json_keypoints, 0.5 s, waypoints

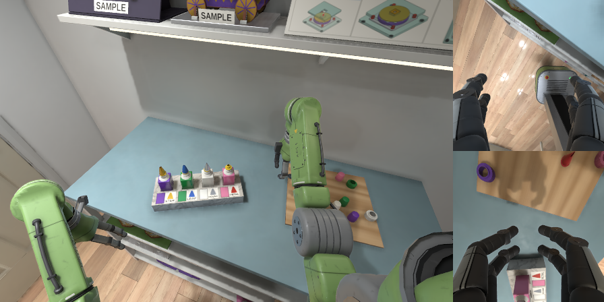R 530 -300 130, 0 0 -100, -99 12 0, 31, tips 19 -23 147, 18 24 147, -18 23 147, -18 -23 147. L 395 334 74, 0 0 -100, 0 -100 0, 126, tips 18 74 147, 18 -74 147, -18 -74 147, -18 74 147. Base. Head -10 45. Camera 113 -14 690, 70 -12 -71, -17 -99 0
{"right": {"points": [530.0, -300.4, 250.1, 555.5, -303.4, 130.1, 505.1, -297.1, 130.0], "thumb": [18.5, -23.3, 146.7], "index": [18.4, 23.5, 147.0], "middle": [-18.4, 23.2, 146.7], "ring": [-18.4, -23.2, 146.7]}, "left": {"points": [395.4, 333.6, 194.0, 395.2, 260.6, 74.1, 395.3, 406.7, 74.0], "thumb": [18.4, 74.0, 146.6], "index": [18.4, -74.1, 146.5], "middle": [-18.4, -74.1, 146.5], "ring": [-18.4, 74.1, 146.5]}, "base": [0.0, 0.0, 0.000], "head": [-0.173, 0.784]}

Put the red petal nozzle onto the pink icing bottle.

{"right": {"points": [430.3, -418.9, 183.7, 450.2, -434.8, 63.7, 410.2, -402.8, 63.8], "index": [18.4, 23.6, 147.0], "middle": [-18.4, 23.3, 146.7], "ring": [-18.4, -23.2, 146.8]}, "left": {"points": [395.3, 333.4, 194.1, 395.2, 260.4, 74.0, 395.3, 406.5, 74.1]}}
